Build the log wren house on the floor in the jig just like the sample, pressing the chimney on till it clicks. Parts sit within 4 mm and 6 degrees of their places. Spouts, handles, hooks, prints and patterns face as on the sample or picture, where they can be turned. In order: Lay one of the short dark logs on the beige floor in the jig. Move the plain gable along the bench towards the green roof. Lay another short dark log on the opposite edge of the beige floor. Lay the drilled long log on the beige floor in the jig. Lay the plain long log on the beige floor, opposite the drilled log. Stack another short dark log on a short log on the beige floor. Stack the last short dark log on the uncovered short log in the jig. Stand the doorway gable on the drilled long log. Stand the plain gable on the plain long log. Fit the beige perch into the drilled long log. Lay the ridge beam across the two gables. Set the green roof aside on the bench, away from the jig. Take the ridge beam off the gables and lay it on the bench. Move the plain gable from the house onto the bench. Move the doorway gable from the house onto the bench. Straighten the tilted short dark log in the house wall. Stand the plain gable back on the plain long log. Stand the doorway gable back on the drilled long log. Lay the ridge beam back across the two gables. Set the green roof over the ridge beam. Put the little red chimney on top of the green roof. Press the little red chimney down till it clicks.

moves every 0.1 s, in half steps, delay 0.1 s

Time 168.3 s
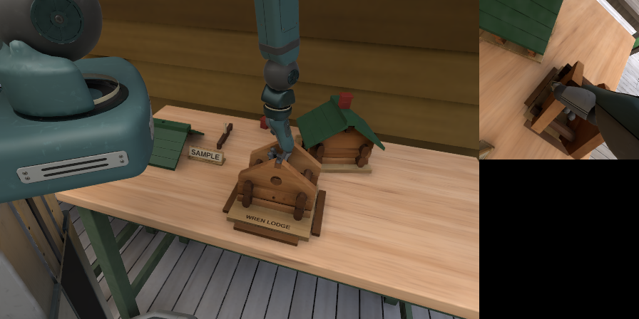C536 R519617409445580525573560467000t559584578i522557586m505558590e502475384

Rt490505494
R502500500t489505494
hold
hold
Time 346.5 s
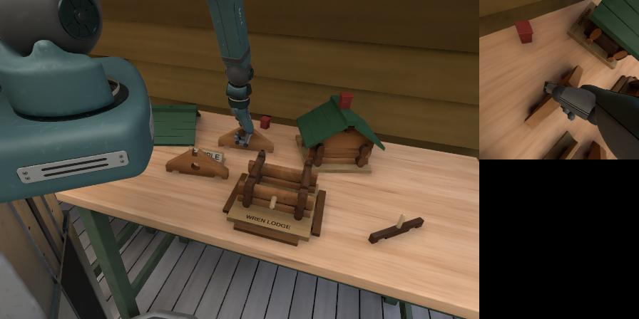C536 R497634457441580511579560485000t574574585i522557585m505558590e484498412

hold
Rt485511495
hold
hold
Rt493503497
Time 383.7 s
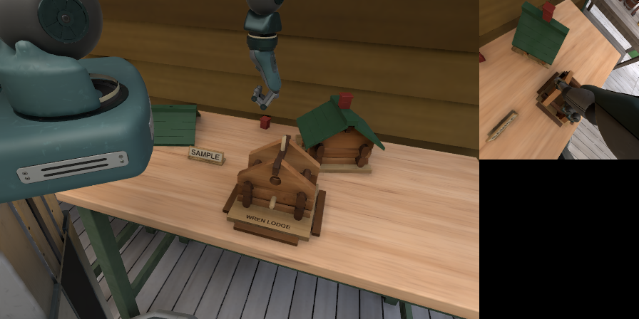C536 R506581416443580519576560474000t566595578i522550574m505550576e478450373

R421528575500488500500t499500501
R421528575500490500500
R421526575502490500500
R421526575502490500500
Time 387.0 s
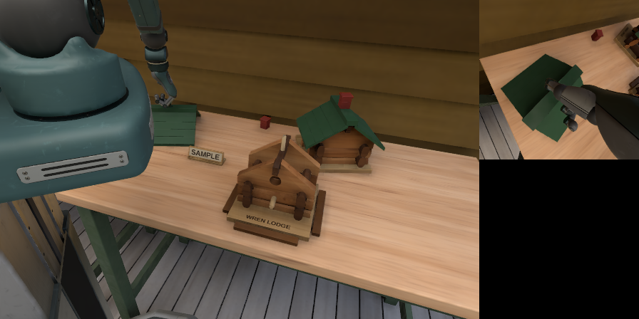C536 R432617484440580499580560502000t580575582i522550573m506534580e443493420

hold
R502510498t501499500
R504522496
R506534496t499500500
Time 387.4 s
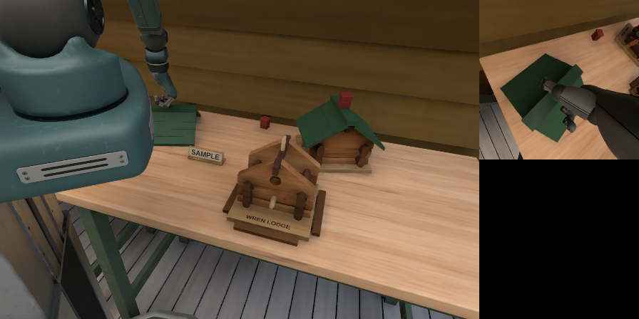C536 R432619484440580499580560502000t584570582i522550573m506534582e443494420

R504540500
R502534502
R500520502t499501500
R500508502t498501500
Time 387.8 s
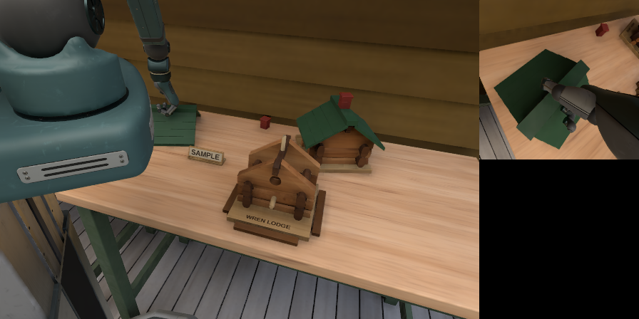C536 R433626484440580498580560502000t583570582i522550573m506534582e443499422

hold
hold
Rt500500499
Rt488509501
Rt487509502
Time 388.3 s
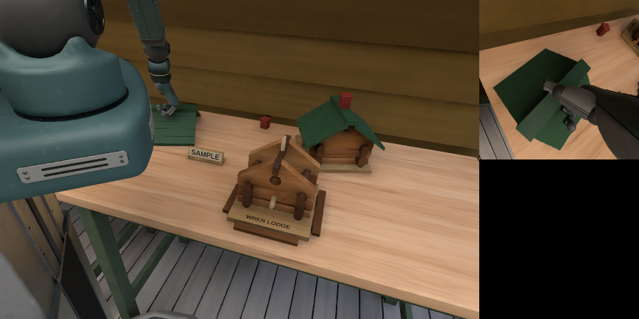C536 R433626484440580499580560502000t581571582i522550573m506534582e443500422

Rt486508501
Rt487506497
Rt487507495
Rt487508492
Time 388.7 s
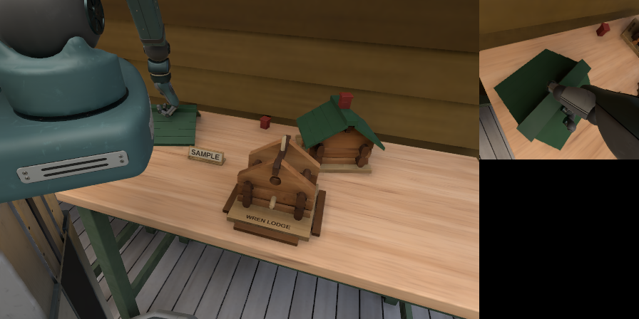C536 R433626484440580499580560502000t569579583i522550573m506534582e443500422

Rt486509492
Rt484510492
Rt482510492
Rt482510493
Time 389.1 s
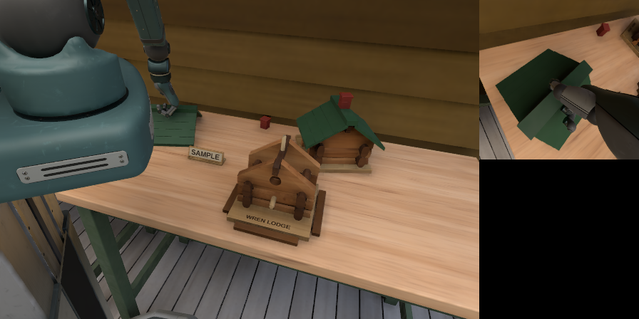C536 R433626484440580498580560502000t567583577i523550573m506534582e443501422

hold
hold
R500496500
R500492500
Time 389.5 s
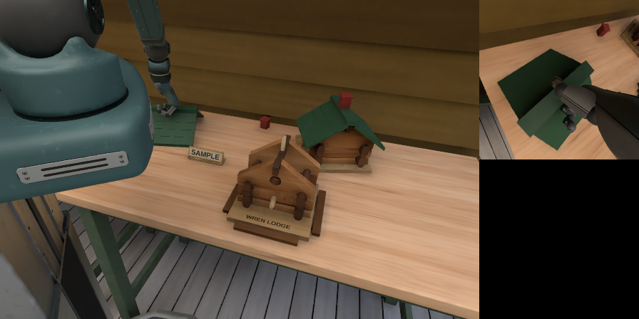C536 R433626484440580498580560502000t566587574i523550573m506534582e443500422

R500484500
R500476500
R500472500
R502474500
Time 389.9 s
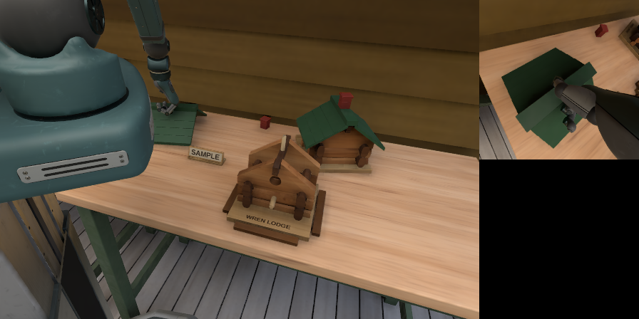C536 R433624484440580499580560502000t566588572i523550573m506534582e443498422

R502480500
R500484500
hold
R500496500
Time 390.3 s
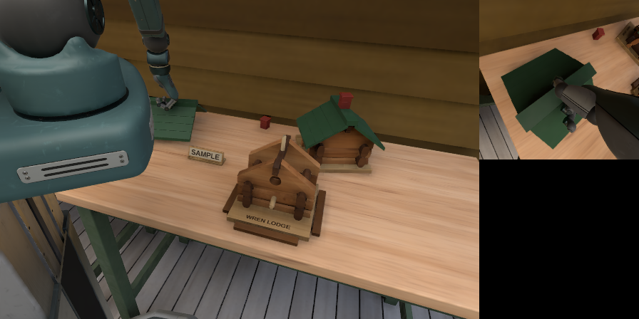C536 R433619484440580499580560502000t566588572i523550573m506534582e443495421

hold
hold
hold
hold
hold
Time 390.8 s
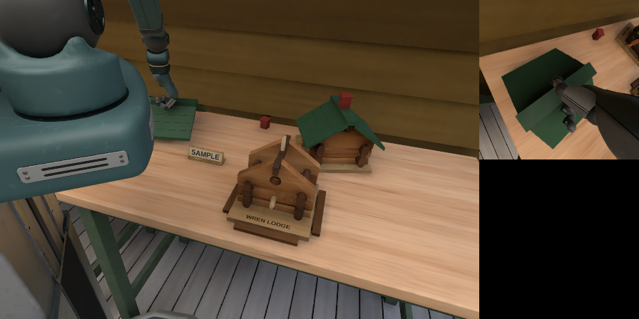C536 R433619484440580499580560502000t566589572i523550573m506534582e443495421

R500496500500504500500
R502490500500510500500
R502484500502518500500
R502480500502524500500
R502474502500530500500
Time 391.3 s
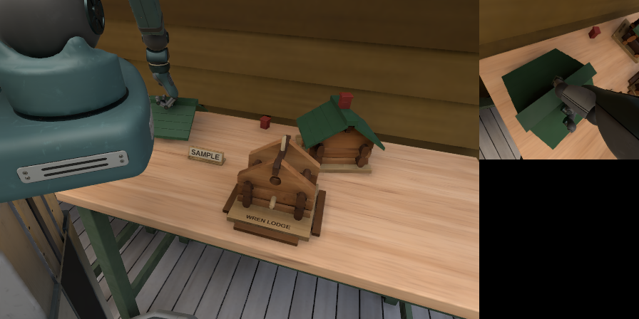C536 R433617485440580504580560495000t566589572i523550573m506534582e443493420

R504470502500536500500
R506468504500540500500
R508468502500540500500
R510466502500540500500
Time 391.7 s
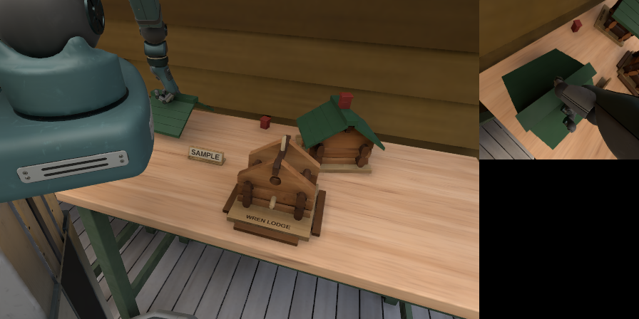C536 R434612486442580518576560477000t566589572i523550573m506534582e443489418

R510466504500540500500
R512468505500540500500
R512470505500540500500
R512472505500534500500
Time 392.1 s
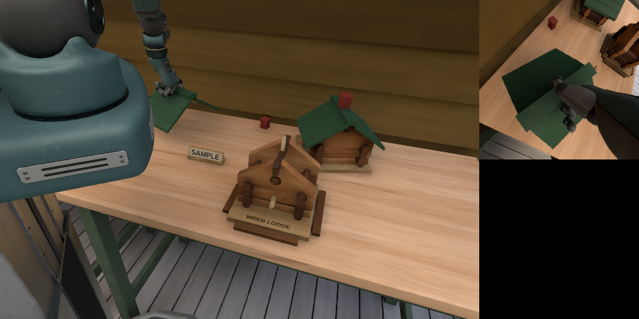C536 R437605488451580535565560453000t566589572i523550573m506534582e444483416

R510476502498528500500
R508484502498520500500
R506488502500512500500
R502494500500506500500
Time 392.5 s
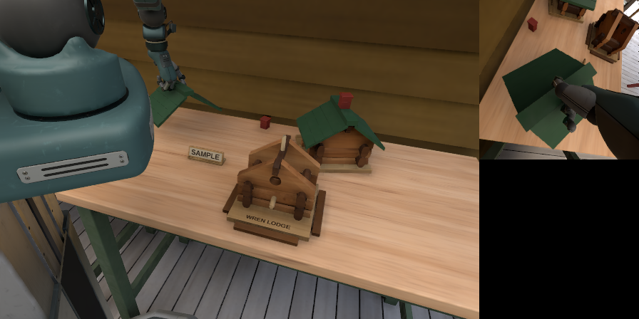C536 R439601489458580543556560442000t566589572i523550573m506534582e444482415

R500496498
hold
hold
R506494494500504500500
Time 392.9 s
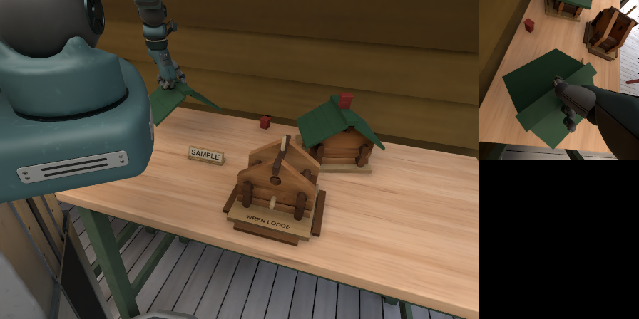C536 R439600489459580544554560441000t566589572i523550573m506534582e444481415

R515486489500508500500
R525474481500514500500
R533466473498518500500
R543456468500526500500
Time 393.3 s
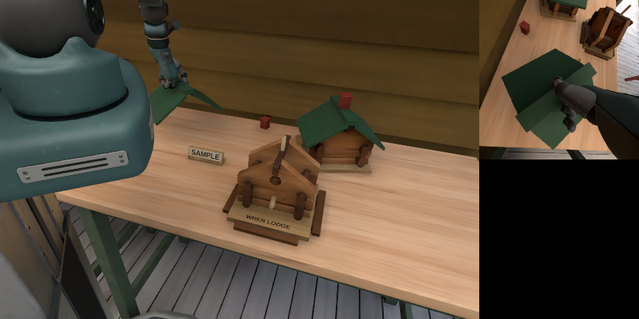C536 R442598487462580546551560438000t566589572i523550573m506534582e445478413

R552448462500532498500
R558444457500534500500
R560444455498534500500
R562444455498534500500
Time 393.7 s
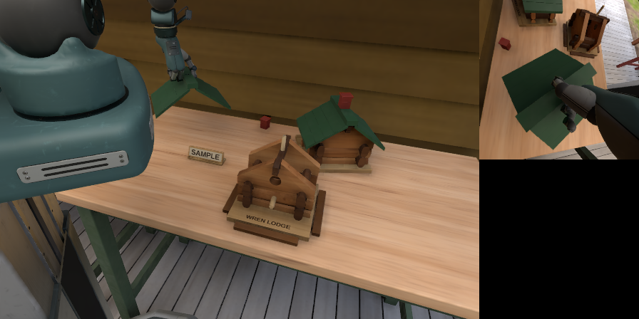C536 R454587478474580555534560428000t566589572i523550573m506534582e451465404

R562442455498534500500
R564442453498534500500
R564444451498534500500
R564452449500530500500
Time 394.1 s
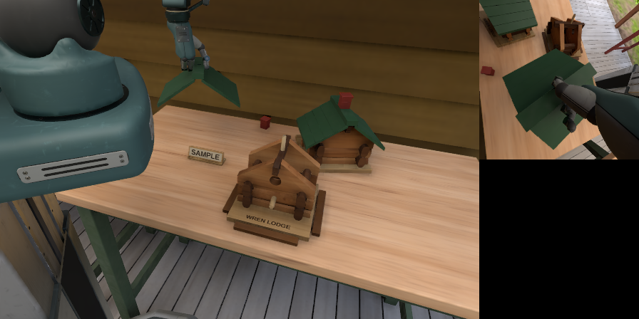C536 R467575469488580559516560422000t566589572i523550573m506534582e456456393

R564460447500526500500
R565472441498522500500
R567480437498518500500
R567488435498512500500
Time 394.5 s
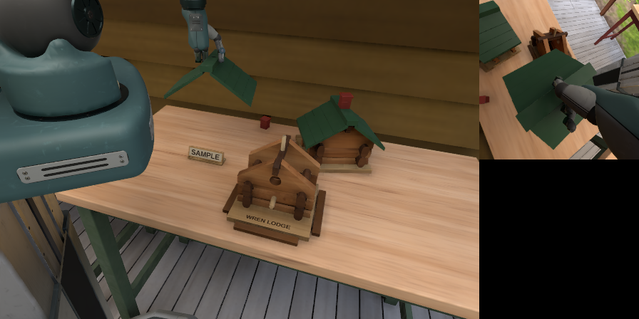C536 R480568459498580560503560420000t566589572i523550573m506534582e459451386

R567494433500510500500
R567498431500508500500
R565498429498508500500
R567498431498508500500
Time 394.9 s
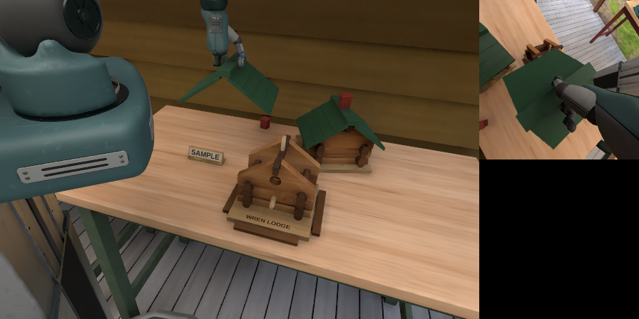C536 R496567443503580560496560420000t566589572i523550573m506534582e464447376

R567500431500508500500
R563506433500508500500
R559510435498506500500
R557518438498504500500
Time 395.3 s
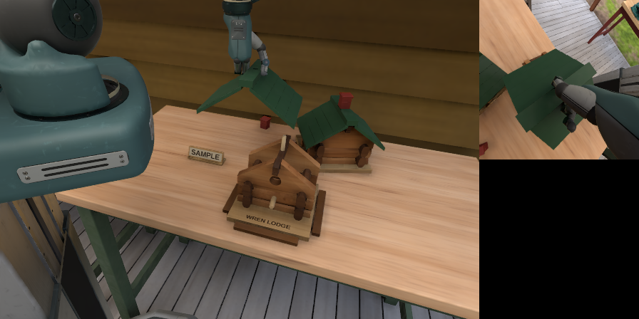C536 R509568429506580560491560421000t566589572i523550573m506534582e469445370

R553524444
R546534448500502500500
R542538454
R534542463
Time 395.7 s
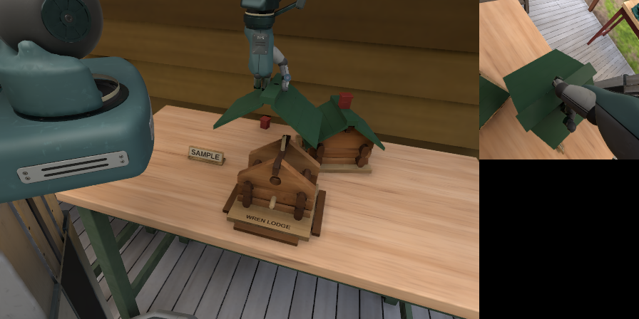C536 R519572419507580560490560421000t566589572i523550573m506534582e474446369

R525544471
R515546483
R506544490
R502540496
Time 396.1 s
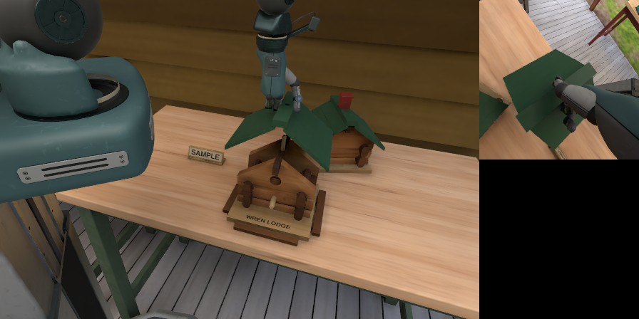C536 R524582412507580560490560421000t566589572i523550573m506534582e481450371

R500534498
R500524498
R500514500
hold
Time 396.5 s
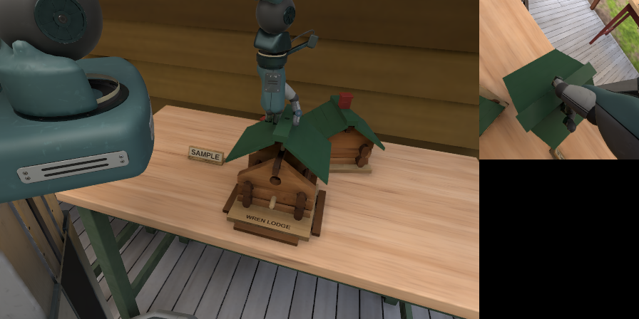C536 R525589412507580560490560421000t566589572i523550573m506534582e486454374

hold
hold
hold
hold
R500502498498502500500
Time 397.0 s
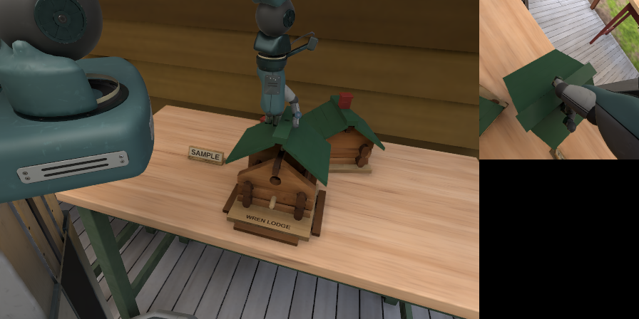C536 R525590412507580560490560421000t566589572i523550573m506534582e486455374

R498506500498504500500
R498510500
R500510500
R500510500
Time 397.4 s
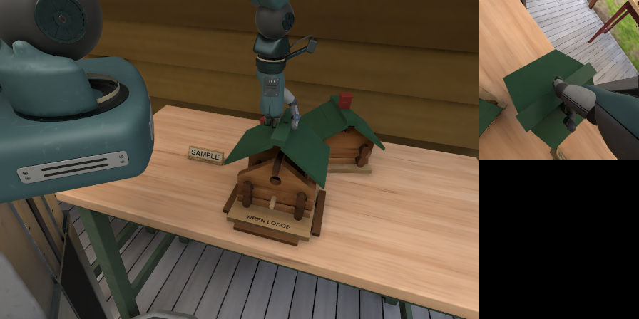C536 R525592412508580559488560421000t566589572i523550573m506534582e487456375

R500510500
R500510500
R500510498
R500510498
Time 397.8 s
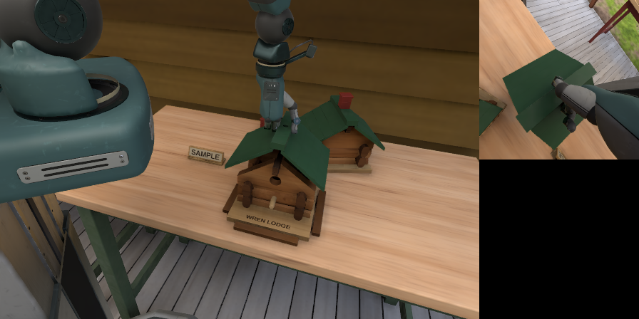C536 R525594412508580559488560421000t566589572i523550573m506534582e488457376

R498510498
R498510500
R498512500
R500508500
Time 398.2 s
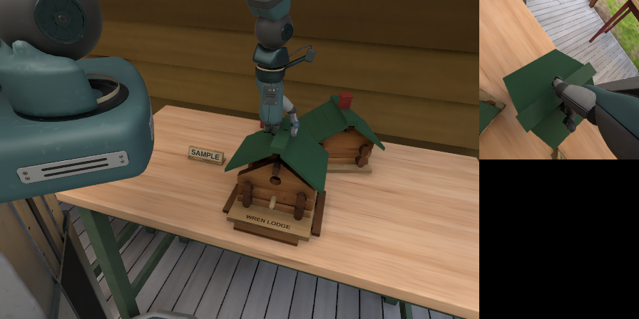C536 R525597412508580559488560421000t566589572i523550573m506534582e489459377

hold
hold
hold
R500502500
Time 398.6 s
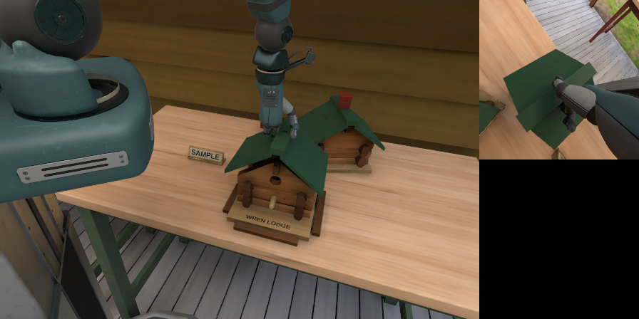C536 R525597412508580559488560421000t566589572i523550573m506534582e490459378

R500506500
R500510500
R500510498
R500510498
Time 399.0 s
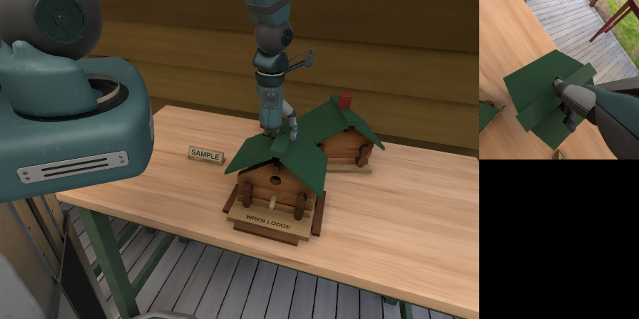C536 R525599412508580559488560421000t566589572i523550573m506534582e491460379

R500510500
R500512500
R498512500
R500510500
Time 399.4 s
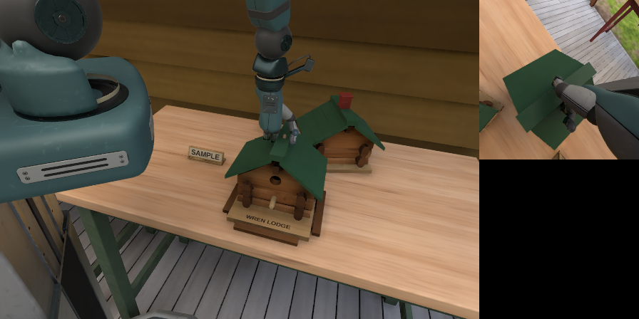C536 R525602412508580559488560421000t566589572i523550573m506534582e492462380

R500510500
hold
R500504500
hold
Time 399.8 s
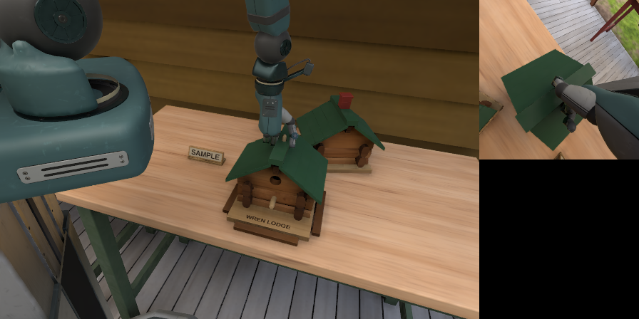C536 R525604412508580559488560421000t566589572i523550573m506534582e493464381

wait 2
R498498498500502500500
R496500498
R496500498
hold
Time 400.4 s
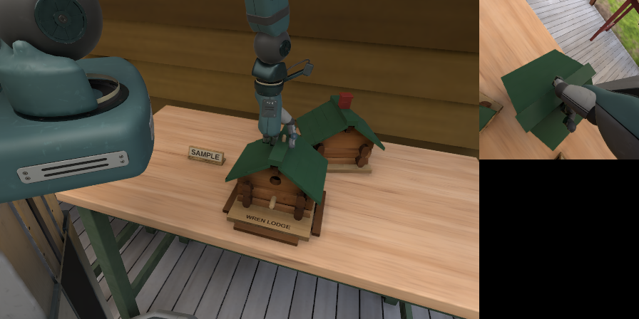C536 R524604412509580559488560421000t566589572i523550573m506534582e493464381

hold
Rt503497503
Rt523478510
Rt527472509
Rt521476505
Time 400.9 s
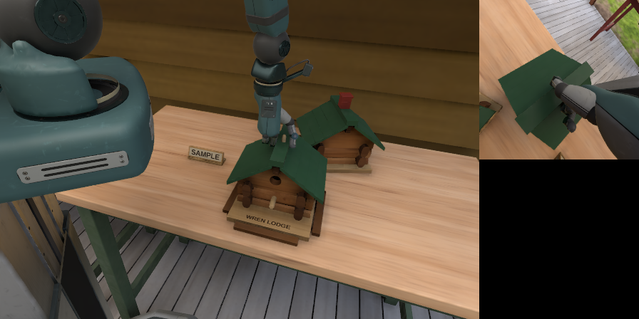C536 R524604412509580559488560421000t574583576i522550573m506534582e493464381

Rt501498502
Rt491509501
Rt489511500
Rt493507500
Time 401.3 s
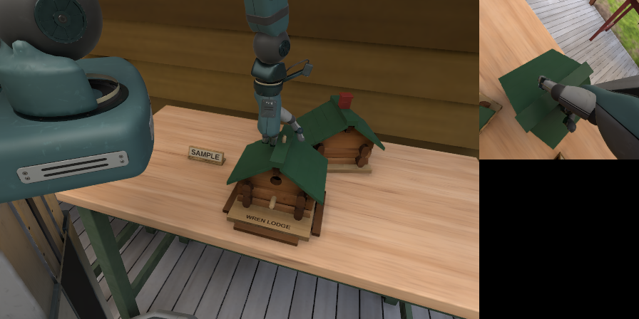C536 R524604412509580559488560421000t586570582i522550573m506534582e493464381

Rt496504500
hold
Rt499501499
Rt499501499
hold
R498492500t499500500
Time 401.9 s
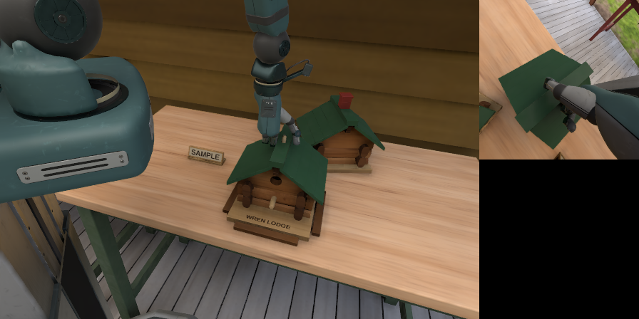C536 R524604412509580559488560421000t580576581i522550573m506534582e493464381

R496480500t499500500
R496460502t498500500
R498446506t500498501
R497446524500492500500t500496502
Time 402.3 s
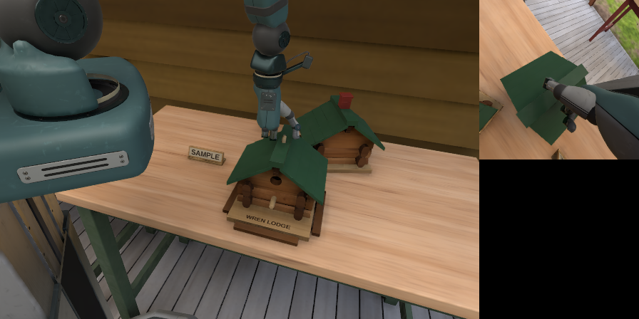C536 R524598412509580559488560421000t578576581i522550573m506534582e491460379

R498456544500484500500t501496502
R499474572500474500500t501496501
R498488592500468500500
R497496604500464500500
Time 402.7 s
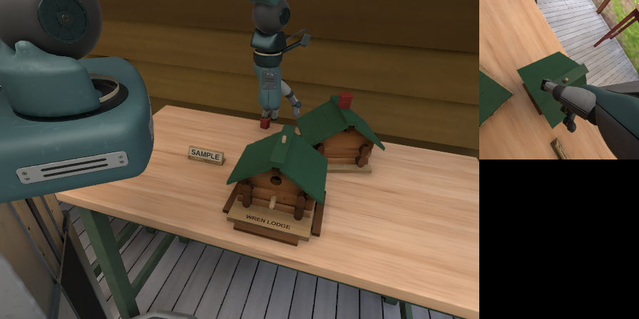C536 R523590423501580560498560420000t579571583i522550573m506534582e485457379

R497498606500462500500
R499498604500462500500
R499498604502462500500t500499500
R501498604502462500500
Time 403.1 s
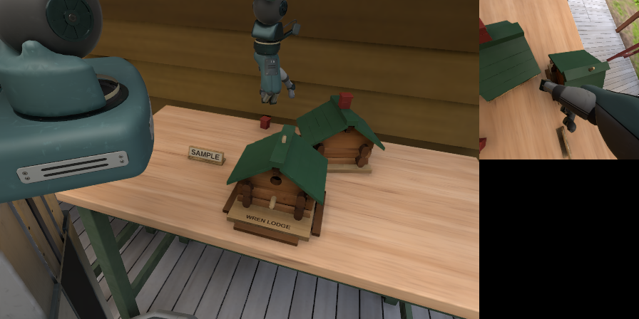C536 R522590445485580558520560422000t579570583i522550573m506534582e485463388

R503498602502462500500
R503498602502462500500
R504498600502462500500
R506498600502462500500
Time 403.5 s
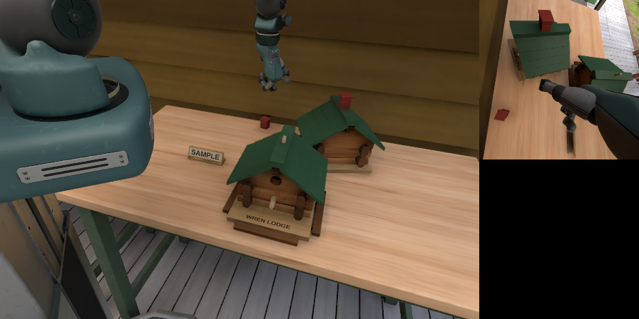C536 R522590469467580550543560432000t579569583i522550573m506534582e485477401

R508498600502462500500
R508498598502464498500
R508498590502468498500
R507498570502474498500
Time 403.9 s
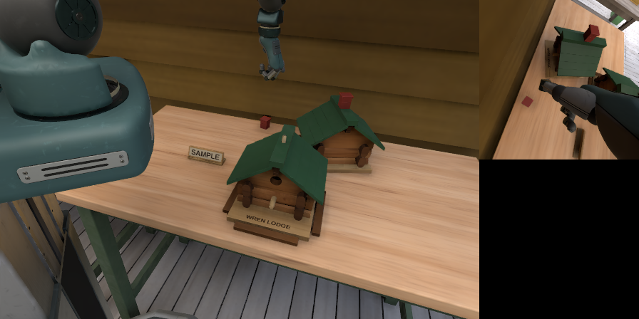C536 R522589486456580541557560444000t579569583i522550573m506534582e486489408

R506498546502482500500
R503496522
hold
hold
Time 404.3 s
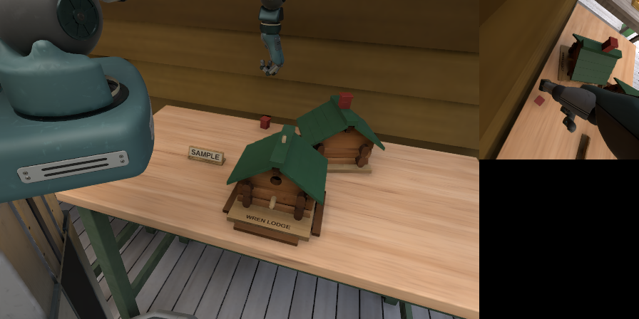C536 R523589494452580537563560451000t579569583i522550573m506534582e487503412

R500500500
hold
hold
R500506500e500506500
R500516500e500516500
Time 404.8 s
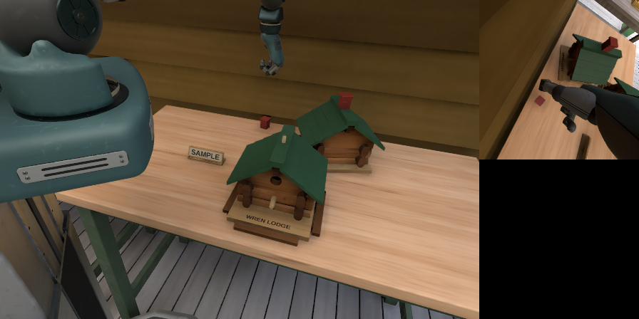C536 R523589495452580537563560451000t579569583i522550573m506534582e487503412

R500530500500500500500e500528500
R500542500e500538500
R500548500e500544500
R500546500e500542500
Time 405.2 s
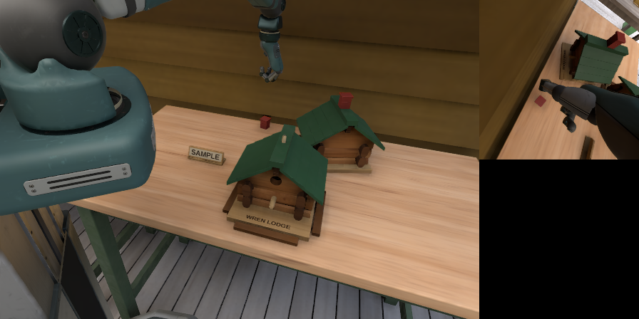C536 R523596495452580537563560451000t579569583i522550573m506534582e487508413

R500534500e500534500
R500530498e500530498
R500534498e500536498
R500542500e500542500
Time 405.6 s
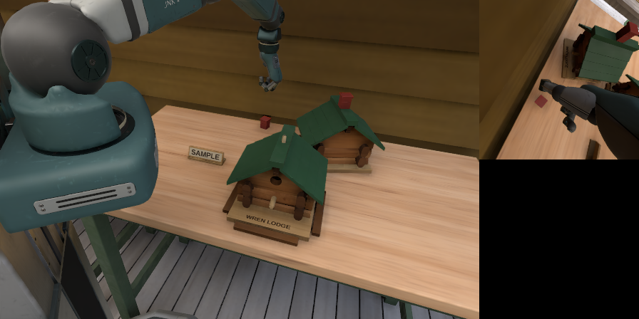C536 R523604494453580537563560451000t579569583i522550573m506534582e487516413

R500536500e500538500
R500540500e500540500
R500540500e500540500
R500536500e500536500
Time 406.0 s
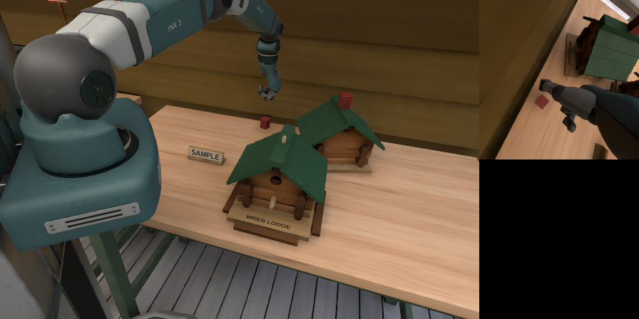C536 R523613495452580537563560451000t579569583i522550573m506534582e487524413

R500532500e500534498
R500538498e500540498
R500546498e500546500
R500548500e500546500
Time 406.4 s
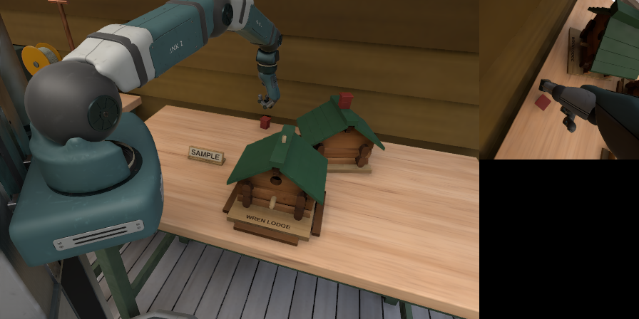C536 R523621494452580537563560451000t579569583i522550573m506534582e487532413

R500544500e500544500
R500538500e500542500
R500532500e500538498
R500522500e500528498
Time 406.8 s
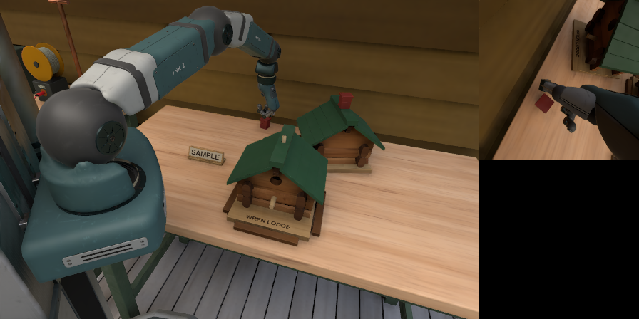C536 R523630495452580537563560451000t579569583i522550573m506534582e487543413

R500510500
hold
hold
hold
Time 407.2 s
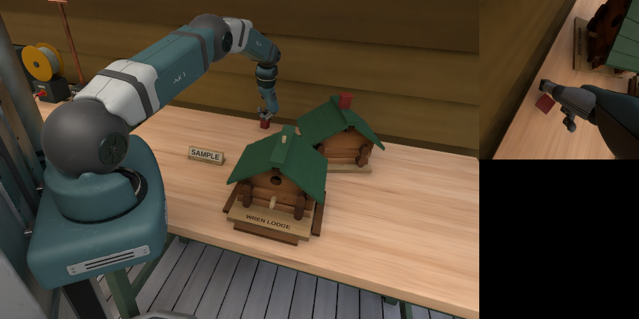C536 R523631495453580537563560451000t579569583i522550573m506534582e487545412

hold
R492504506
R481508513
R469518521500498500500
R467530523
